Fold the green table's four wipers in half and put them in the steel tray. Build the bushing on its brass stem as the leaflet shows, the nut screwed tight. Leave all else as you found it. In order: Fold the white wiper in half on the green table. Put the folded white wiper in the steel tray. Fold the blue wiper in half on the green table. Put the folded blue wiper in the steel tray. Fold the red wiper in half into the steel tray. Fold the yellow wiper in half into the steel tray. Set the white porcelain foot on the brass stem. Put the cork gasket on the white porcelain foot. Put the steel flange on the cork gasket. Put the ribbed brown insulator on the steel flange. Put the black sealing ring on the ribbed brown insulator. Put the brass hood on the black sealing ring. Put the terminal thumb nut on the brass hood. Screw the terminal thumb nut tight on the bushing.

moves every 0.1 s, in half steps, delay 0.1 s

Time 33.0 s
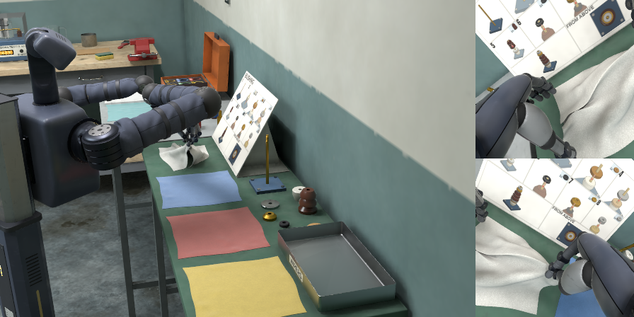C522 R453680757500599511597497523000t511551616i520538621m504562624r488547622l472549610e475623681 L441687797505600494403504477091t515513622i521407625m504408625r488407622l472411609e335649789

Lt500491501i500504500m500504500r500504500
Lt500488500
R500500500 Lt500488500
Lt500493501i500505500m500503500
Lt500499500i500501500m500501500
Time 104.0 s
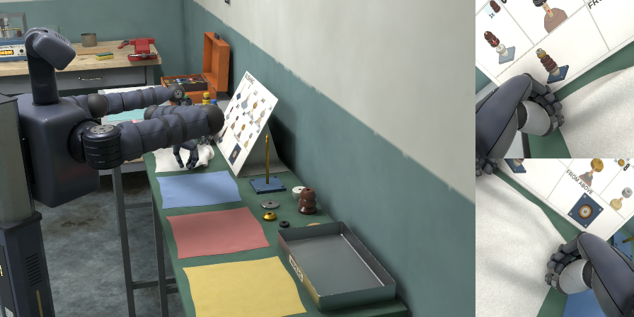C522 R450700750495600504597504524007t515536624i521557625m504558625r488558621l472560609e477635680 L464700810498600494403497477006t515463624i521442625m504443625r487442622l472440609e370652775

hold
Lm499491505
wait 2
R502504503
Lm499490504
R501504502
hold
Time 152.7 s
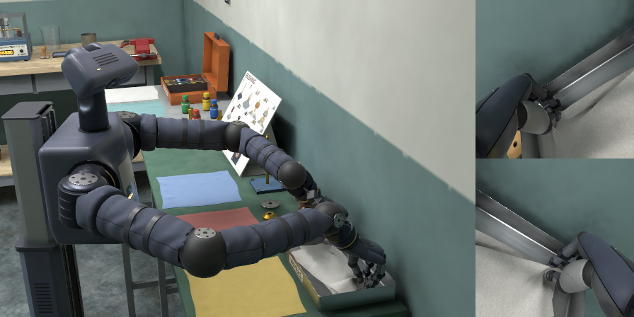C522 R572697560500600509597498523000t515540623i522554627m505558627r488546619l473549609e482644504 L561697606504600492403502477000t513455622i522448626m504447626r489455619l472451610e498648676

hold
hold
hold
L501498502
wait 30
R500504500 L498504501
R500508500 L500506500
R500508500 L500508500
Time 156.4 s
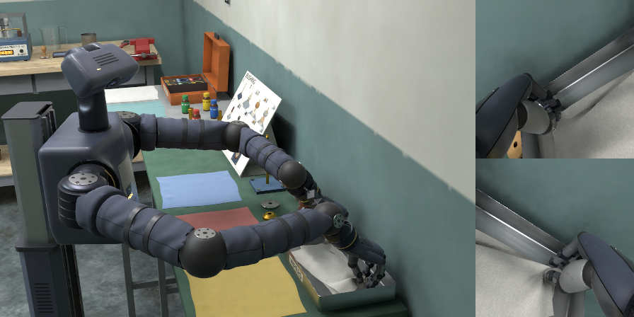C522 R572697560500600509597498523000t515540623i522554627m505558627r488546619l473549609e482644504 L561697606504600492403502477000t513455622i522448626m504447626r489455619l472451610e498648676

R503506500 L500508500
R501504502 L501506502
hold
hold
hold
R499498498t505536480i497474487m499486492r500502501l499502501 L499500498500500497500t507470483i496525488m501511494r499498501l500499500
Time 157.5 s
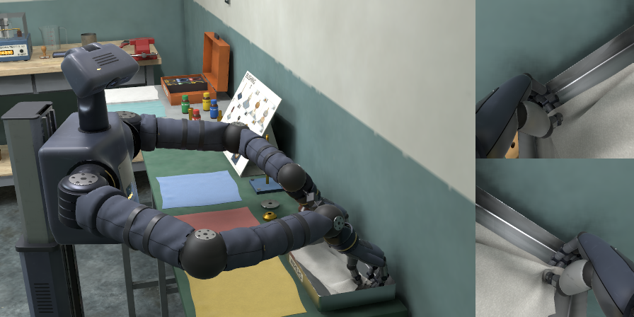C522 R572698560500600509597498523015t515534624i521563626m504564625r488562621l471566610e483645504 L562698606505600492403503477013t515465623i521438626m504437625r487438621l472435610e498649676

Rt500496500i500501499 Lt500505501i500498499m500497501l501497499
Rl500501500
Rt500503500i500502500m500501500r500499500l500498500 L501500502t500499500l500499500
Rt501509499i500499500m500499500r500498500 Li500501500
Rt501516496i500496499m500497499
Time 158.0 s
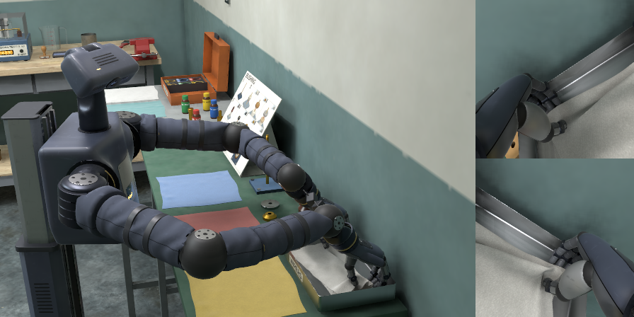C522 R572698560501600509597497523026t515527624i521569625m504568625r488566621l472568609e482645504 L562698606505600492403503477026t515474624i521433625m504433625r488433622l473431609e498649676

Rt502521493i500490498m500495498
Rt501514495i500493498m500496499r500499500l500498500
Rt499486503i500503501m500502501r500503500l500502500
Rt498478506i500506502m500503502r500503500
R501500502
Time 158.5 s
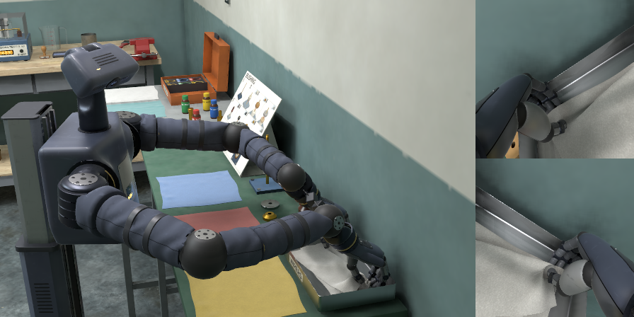C522 R572698560501600509597497523011t516538621i521564624m504565624r488566621l472567609e482645504 L562698606505600492403503477025t515474624i521433625m504433625r488433622l473431609e498649676

Rt499493502
hold
Rt500502500
hold
R500496500 L500498500
R501490502 L501490502m500498500e501490502
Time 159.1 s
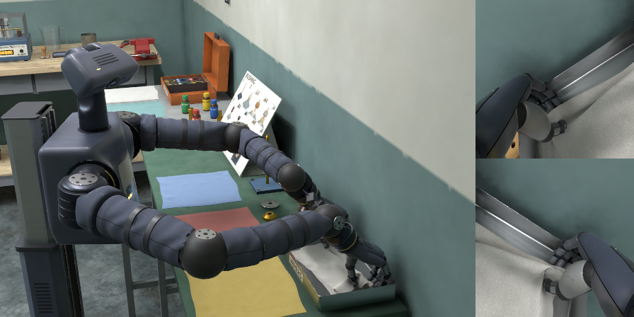C522 R572698560501600509597497523026t515526625i521567625m504567625r488568621l472569609e483645504 L562698606505600492403503477025t515474624i521433625m504433625r488433622l473431609e498649676

R501482502e502486499 L503482500500500503500e502482499
R500474500501500502500 L503472500m500500499
R500466500 L500466500m500501500
R500462500 L500462500
R497460500 L497462500
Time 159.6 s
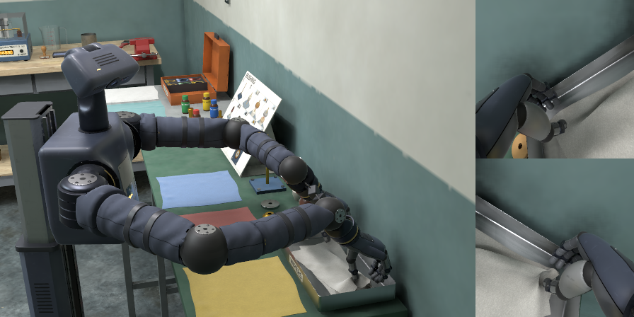C522 R573693560500600509597498523025t515527625i521567625m504567625r488568621l472569609e483642504 L562693606504600492403502477026t515474624i521433625m504432625r488433622l473431609e498645676

R492462499 L492462499
R486462498 L488462497
R481464494 L482464496
R478464493 L479466495
R477468495 L477468495
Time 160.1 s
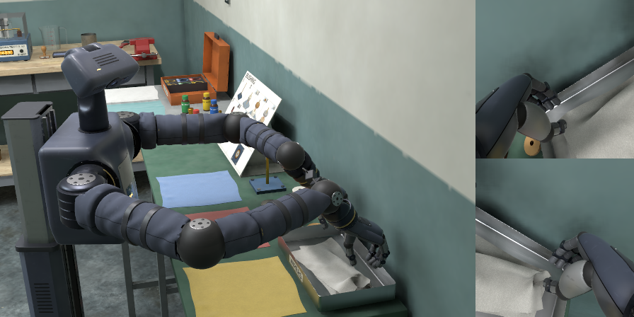C522 R570683560500600509597498523025t515527625i521567625m504567625r488568621l472569609e481638502 L560683605504600492403502477026t515474624i521433625m504433625r488433622l473431609e498640677

R478474496 L477474495e501482504
R482482496500500500500 L482482496e500484500
R488488497e490486490 L489488498
Re498492497 L494494499
hold
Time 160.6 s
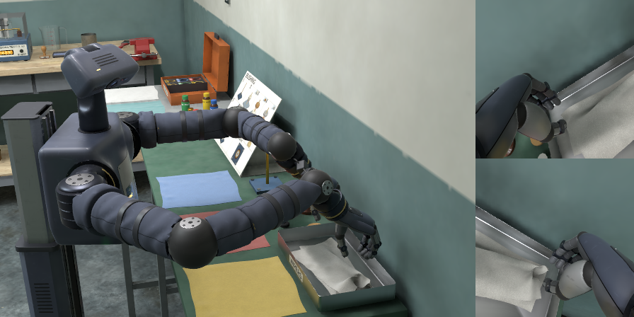C522 R565676558500600510597498523025t515527625i521567625m504567625r488568621l472569609e478634498 L555676604504600492403502477026t515474624i521433625m504433625r488433622l473431609e498637678

hold
hold
L500500500
Rt500504500i500497500m500496500r500497500l501496500 Lt500497500i500503500m500504500r500504500l500503500
R497502500t500506500i500490500m500495500r500490500l501495500 L496504498498500501500t500490500i500510500m500505500r500506500l500505500
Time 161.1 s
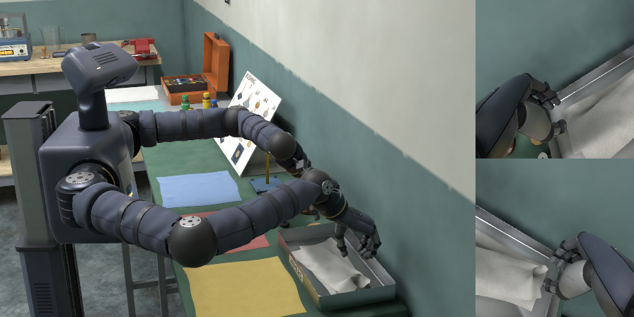C522 R565676558500600509597498523025t515527625i521567625m504567625r488568621l472569609e478634498 L554676604504600492403502477026t515474624i521433625m504433625r488433622l473431609e498636678

R496508498i500495500m500495500r500495500l500495500 L494510495500500503500t499493500i500505500m500505500
R495516496500500503500t500505500i500495500m500495500r500495500l500495500 L493516493501500504500i500505500m500506500r500506500l500505500
R493522493499500506500t500503499i500498499m500499499r500497500l500496500 L490520490502500503500t500501500i500501500m500501500l500505500
R493526493499500506500t502515495i500491497m500496498l500497500 L489526488501500504500t501491497i500506498m500502498
R491530494498500504500t500504499i500498500m500499500 L489530488502500506500t500499500i500502500m500502500l500502500
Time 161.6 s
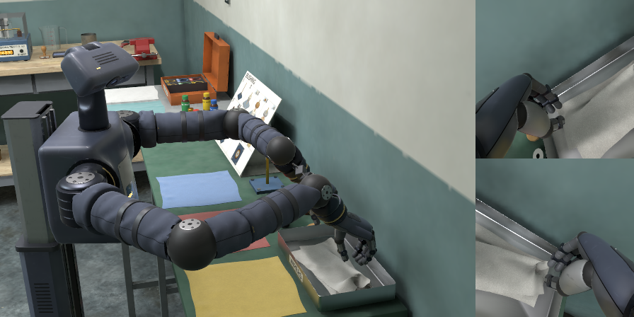C522 R563680557498600509597500523010t515534624i521559625m504560625r487559622l472561609e478636497 L552680602501600493403500477011t515467624i521441625m504440625r488441622l472439609e498638676

R492532496498500504500t501515495i499493498m500495499 L491532491t501492498i500504499m500503499
R494532495t503522489i499489495m501493497 L491532491502500503500t502483493i499509497m500506498
R495530496t499494502i500502501m500499501 L493532493t500501501i500499500m500501500
R494532499t500493503i500501501m500502502 L495532496t500497499i500502499m500501500
R496534501498500501500t500489504i500502501 L496532498t499508503i500497501m500498502
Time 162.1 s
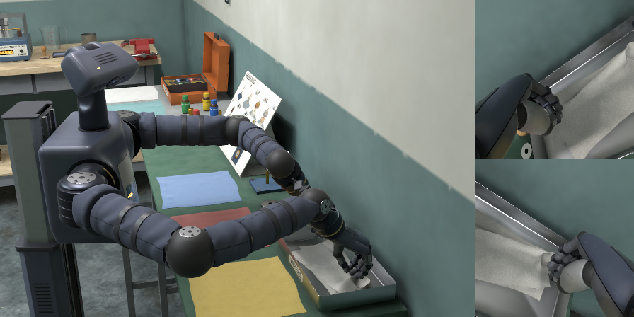C522 R562689556495600508597503523000t515544621i521556625m504555624r488558622l472560609e477639496 L550689600498600494403497477000t516458622i521445624m504444624r488442622l472440609e499642674

R497532500 L496532501
R497530500t500497501e500508500 L497530502
R497528500e499502498 L498528501i500499501
R498520501e500506500 L499522498e500506497
R500516500e501506502 L499516498
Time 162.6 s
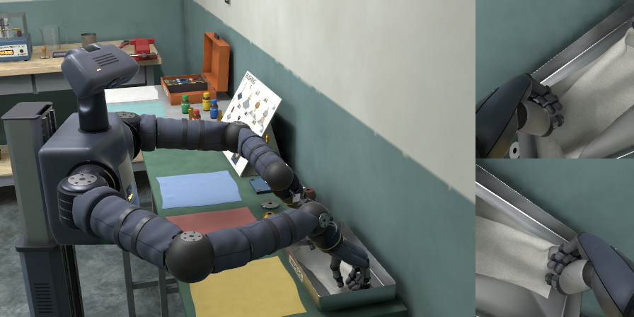C522 R561697556495600507597503523006t515536624i521557625m504557625r488558622l472560609e477642496 L549697600498600494403497477006t515464624i521443625m504443625r488442622l472440609e498647674

Re501504502
L498504501
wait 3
R500502500
L500502500
hold
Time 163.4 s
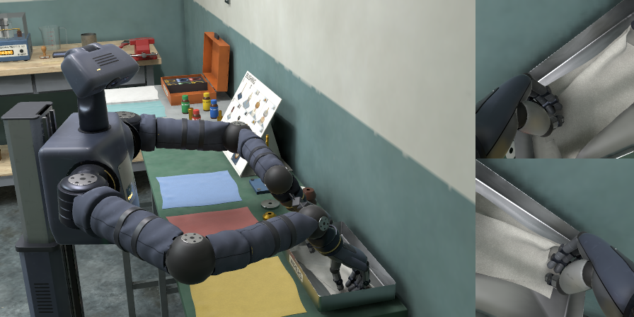C522 R561699556495600507597503523006t515536624i521557625m504557625r488558622l473560609e477643497 L549699600498600494403497477006t515464624i521443626m504443625r488442622l472440609e498647674

R500502500 L500504500
R500504500
Rl499499500
hold
hold
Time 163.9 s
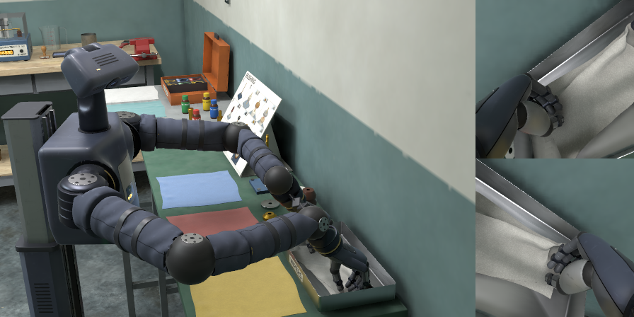C522 R561699556495600507597503523006t515536624i521557625m504557625r487558622l473559609e477643497 L549699600498600494403497477006t515464624i521443626m504443625r488442622l472440609e498648674

R499502498l498500500 L500504500m500499500
hold
R499504498 L500502500
hold
Rm500501500 Lm500499501
hold
Li501499500
hold
Rl498500500
L502502499
R499502498 L503502500m500498501
R498502497 L504502502
R496502498l498500500 L507502503i499499500
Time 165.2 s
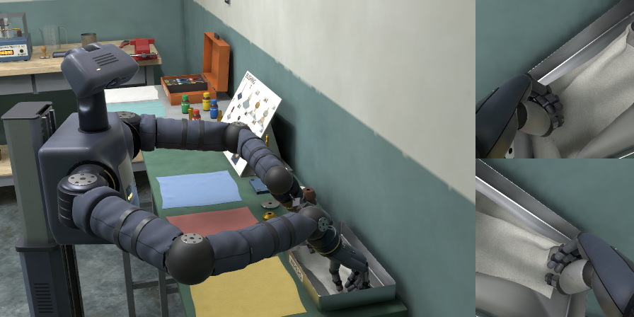C522 R560699556495600507597503523006t515536624i521557625m504557625r488558622l473560609e477643497 L550699600498600494403497477006t515464624i522443625m504443625r488442622l472440609e498648674

R493502497 L508502504498500501500
R493502497503502500500l497500500 L509502506
R493502497 L510502507
R490504497m499501501 L512504506i500501500
R490504497l499500500 L511504505
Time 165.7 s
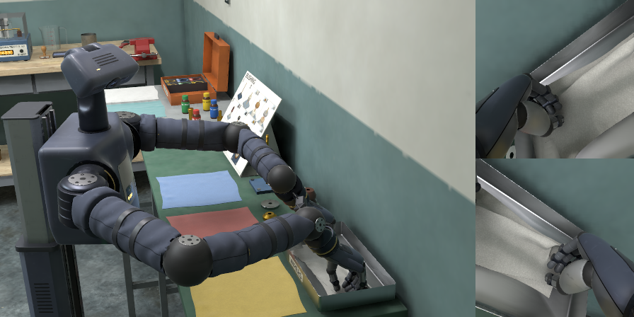C522 R559699556495600508597503523006t515536624i521557625m504558625r487558622l471560609e476643495 L552699602498600493403496477006t515464624i521442625m504443625r488442622l472440609e498648674

R493504497l499499500 L508504504
R496504498 L508504504501500502500m499497502
R496504498
R496504498m500501501 L504504502i501499500
Lm500496502
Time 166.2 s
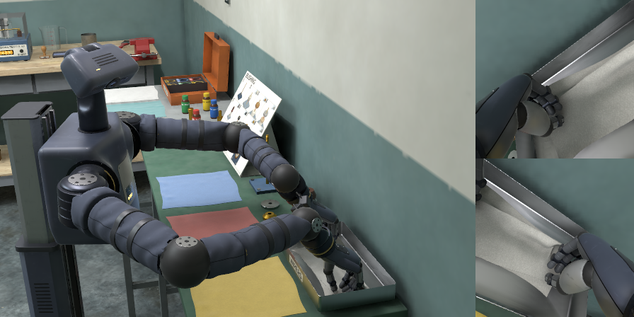C522 R557699556495600508597503522007t515536624i521557625m503558625r488558622l471559609e475643494 L553699602497600494403496477005t515464624i521444625m504444625r488442622l472440609e498648674

R500504500501500502500m501500501 L502504503
Lm500495502
Rl500500501 Li499500500
hold
R500494500m500502501 L500494500
R501478502498500501500l501500499 L500480500
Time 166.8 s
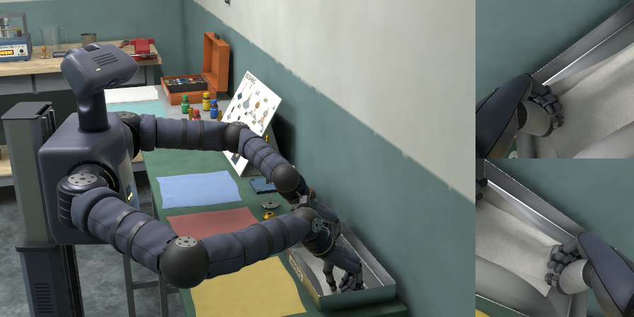C522 R557699556495600508597503522006t515536624i521557625m504557625r488558622l471559610e474643494 L554699603497600494403496477006t515464624i521443625m504443625r488442622l472440609e498648675

R501458504 L500462500m500497502
R499444508497500500500m500500499 L497448500500502497500m500502499
R495446511496500501500 L494440502
R494454516496498501500m500499499 L488440504m500503498
R491462526496496498500 L479444515m500502499e498468521
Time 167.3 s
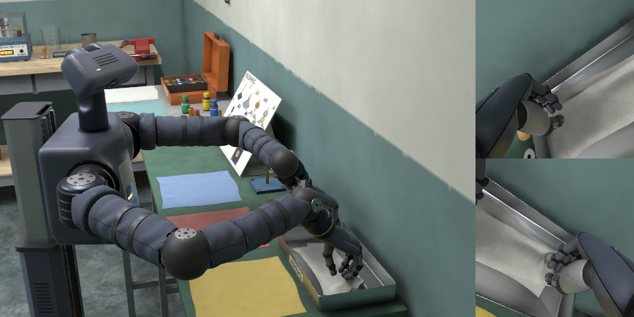C522 R556688557494600506597504522007t515536624i521557625m504558625r487558622l472559609e475639495 L553687603498600494403497478007t515464624i521443625m504441626r488442622l472440609e498643675

R488468538497496495500 L467446529e495468538
R485474548495496496500 L454450543e490476549
R482476554495494496500e509488513 L446454548e487478554
R482482557497494495500e518484522 L446462551
R481490556495494496500 L447470550e480488558
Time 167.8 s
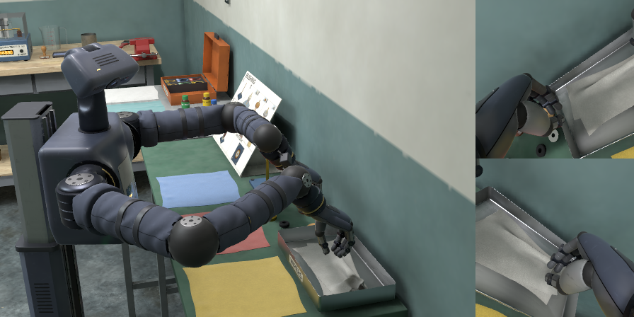C522 R553680569498600502596502527006t515536624i521557625m504557625r487558622l472559609e478635498 L542674612499600494402497478006t515464624i521443625m504443625r488442622l472440609e496636686

R484492556495494496500e519488526 L452474549
R484502553496494498500e520496528 L453484551
R486498552498494497500e518490529 L456480551
R481504553496494498500 L456484551
R482502554496494498500 L455486554
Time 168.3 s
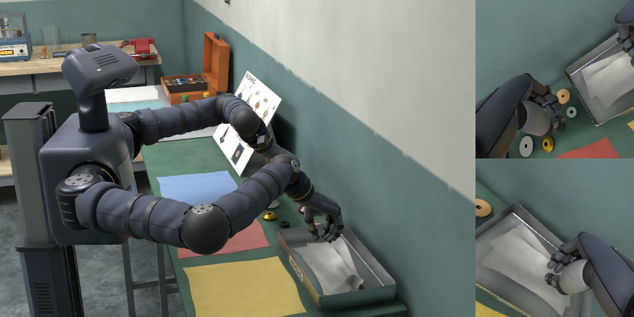C522 R548680583501600498595500532006t515536624i521557625m504557625r487558622l472559609e483632505 L529668626499600494402497478006t515464624i521443625m504443625r488442622l472440609e490633701

R485502555496494498500 L456484556
R484506556496492498500 L456488559e460490558
R484508556496492498500 L456490559
R484510553498494497500 L457494557
R484512550499496498500 L461496555
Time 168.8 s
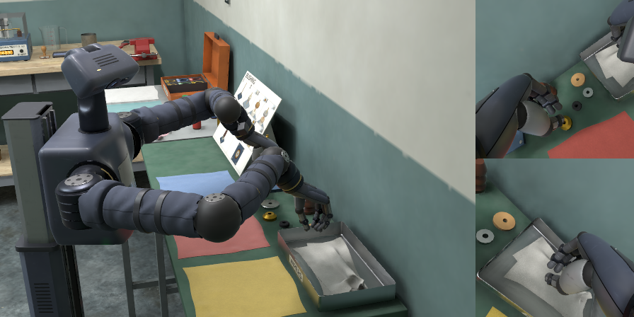C522 R544681598503600494592499538006t515536624i521557625m504557625r487558622l472559609e489631515 L517665641499600494402497478006t515464624i521443625m504443625r488442622l472440609e480632716

R487510541497496500500 L468498545
R492508530497496500500 L477498533
R496506518 L487500519
hold
hold
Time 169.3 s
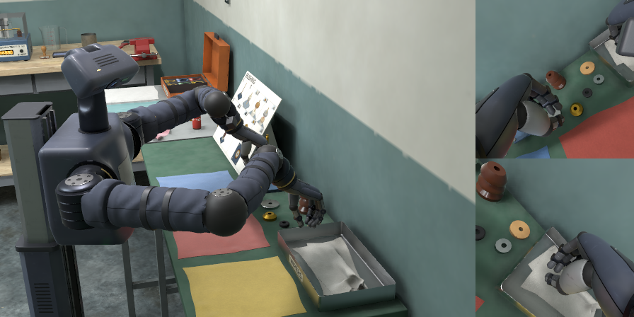C522 R542683607504600493591499541006t515536624i521557625m504557625r487558622l472559609e492632523 L510664651498600494402497478006t515464624i521443625m504443625r488442622l472440609e471633726

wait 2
Ri500501501
Rt499493502i500510503m500496496r500498499
Rt499477503i498526503m501486481r501488489l503494497
Rt500462501i496539500m501484463r503479468l507481483
Rt501460497i495538496m502491459r503484453l508477463
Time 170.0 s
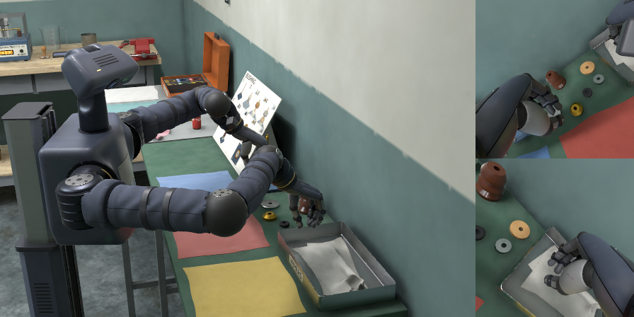C522 R542683607504600493591499541016t514529626i520568628m504552619r488554619l473558608e492632523 L510664651498600494402497478006t515464624i521443625m504443625r488442622l472440609e471633726

Rt501472495m501500469r501494461l502487459
Rr500503480l501498469
Rr500501494l500502488
Rr500501496l500501495
Rt500499500r500500498
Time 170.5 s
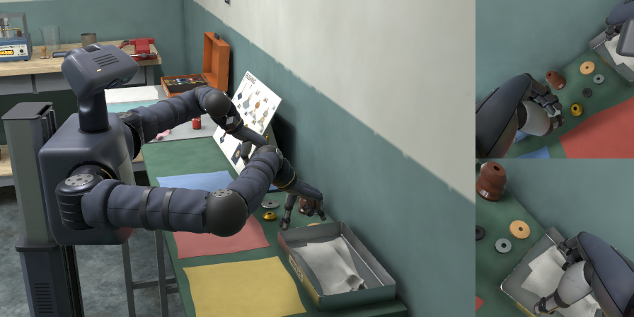C522 R542683607504600493591499541070t515489623i516604624m506544575r490539570l479538562e492632523 L510664651498600494402497478006t515464624i521443625m504443625r488442622l472440609e471633726

Rr500500498
Rr500500498
hold
Rr500501499
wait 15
R500502500502498499500t500504501i500498500
R500506500503498500500t500515502i500490501
R500510500504496502500t500517502i500488501
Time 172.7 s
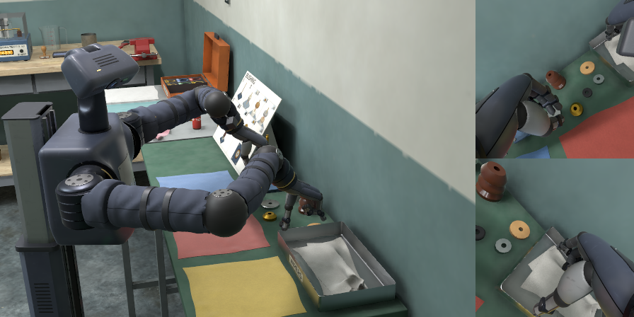C522 R542683607504600493591499541070t515488623i516603625m506544575r490540567l479539560e492633522 L510664651498600494402497478006t515464624i521443625m504443625r488442622l472440609e471633726

R498514501504494502500t500514501i500491500
R500518503506494501500t500510499i500491499
R500518503506494501500t500510500i500490500
R500516503507494503500t500512500i500489500
R498516501507494503500t500501500i500497500
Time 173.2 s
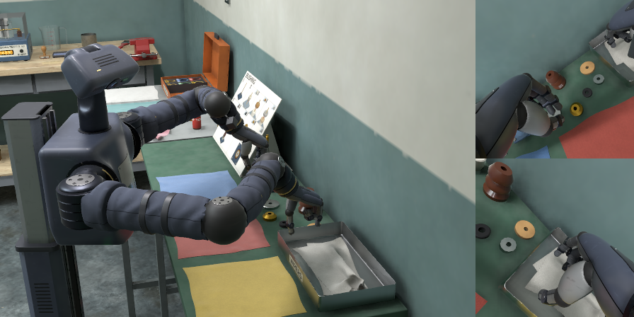C522 R542687607503600497589498545041t515509624i516586625m506544575r490540567l479539560e491636521 L510664651498600494402497478006t515464624i521443625m504443625r488442622l472440609e471633726

R498512501504494502500t500510499i500490499m500500498r500500498l500500499
R498508501t500500499i500497500m500500499r500500499
Rt500503500i500495500
R500502500t500506499i500493499
Rt501522496i502478495m500500498r500501498l501501498
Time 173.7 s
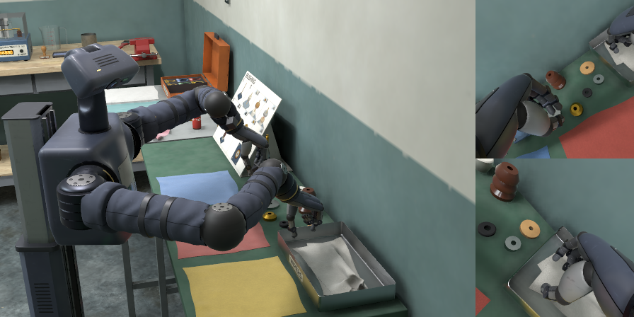C522 R542690608502600501587498549028t515517624i516576625m506544574r490540565l478539559e491638519 L510664651498600494402497478006t515464624i521443625m504443625r488442622l472440609e471633726

Rt500504500i500495500m500500501r500500501l501500500
Rt500495501i499507501m500500501l500500501
hold
hold
hold
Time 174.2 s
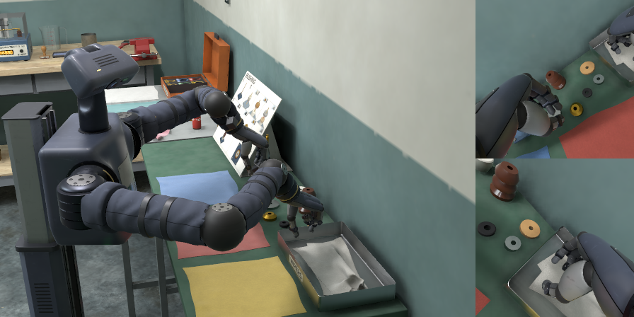C522 R542690608502600501587498549022t515521624i515573625m506544574r490540566l479539560e491639519 L510664651498600494402497478006t515464624i521443625m504443625r488442622l472440609e471633726

Rt500499500
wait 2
R500504500
R500508500
R498514501
R498518501
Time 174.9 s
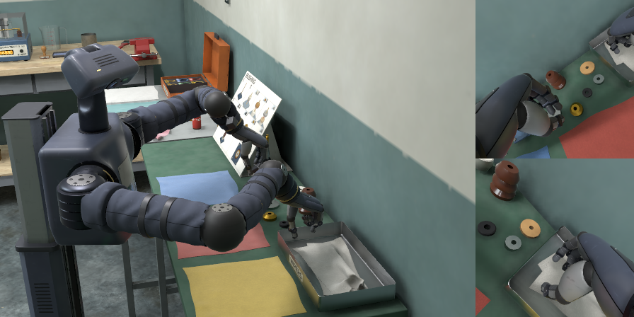C522 R542690608502600501587498549026t515519624i515575625m506544574r490540566l478539560e491639519 L510664651498600494402497478006t515464624i521443625m504443625r488442622l472440609e471633726

R498522501
R500524500e499508498
R500522500e499508498
R500520500e499508498
R500516500e499510498
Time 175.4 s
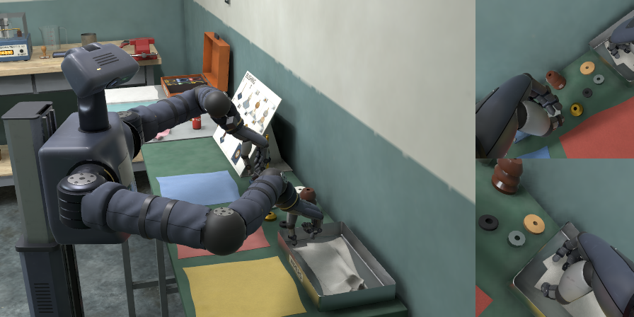C522 R542696608502600501587498549026t515519624i515575625m506544574r490540566l478539560e491641520 L511664651498600494402497478006t515464624i521443625m504443625r488442622l472440609e471633726

R500510500e500502500
R500506500
hold
R500500500503500500500
hold
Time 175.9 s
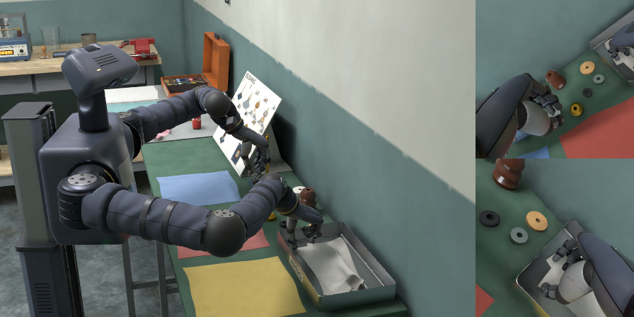C522 R542699608502600501587498549026t515519624i515575625m506544574r490540566l478539560e491642520 L510664651498600494402497478006t515464624i521443625m504443625r488442622l472440609e471633726

R500500500500500500500
hold
hold
hold
R500502500
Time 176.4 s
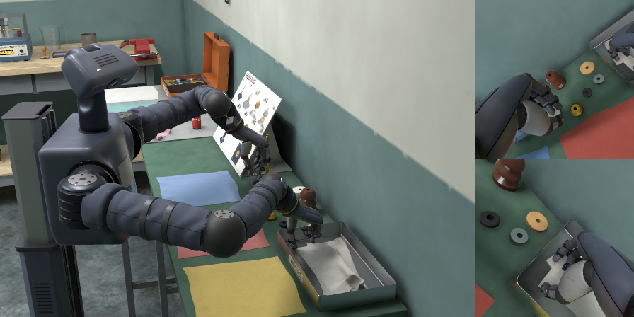C522 R542699608501600501587498549026t515519624i515575625m506544574r490540566l478539560e491643520 L510664651498600494402497478006t515464624i521443625m504443625r488442622l472440609e471633726

hold
hold
R500502500
hold
R500502500
R500504500
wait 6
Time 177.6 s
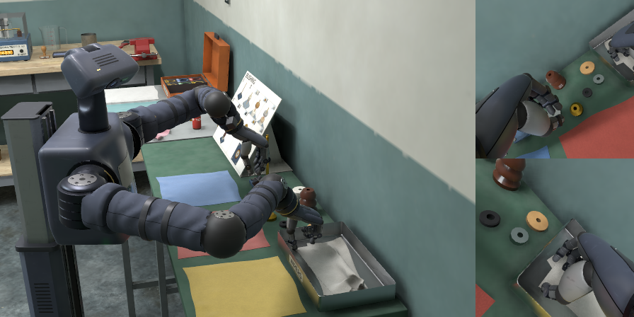C522 R542700608501600501587498549026t515519624i515575625m506544574r490540566l478539560e491643520 L510664651498600494402497478006t515464624i521443625m504443625r488442622l472440609e471633726

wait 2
R500504500500500503500
R500504500498500504500
hold
Rt500499501
R499504498
R499506498
hold
Ri500500501
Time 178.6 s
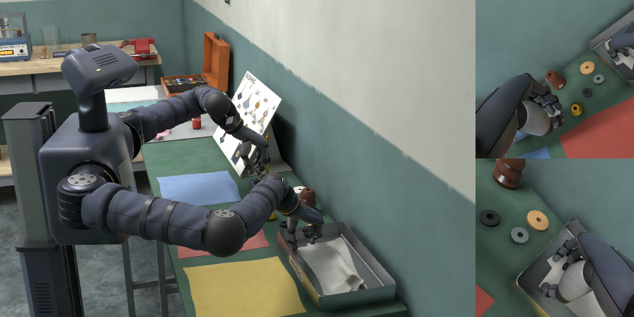C522 R542700608500600500587500549025t515519625i515575625m506544574r490540566l478539560e491643521 L510664651498600494402497478006t515464624i521443625m504443625r488442622l472440609e471633726

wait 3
Rt501499500
Rt500510500i500490500
R499506498t500514499i500486499
Rt500514499i501486499
Rt501510497i501489497r500500499l501500499
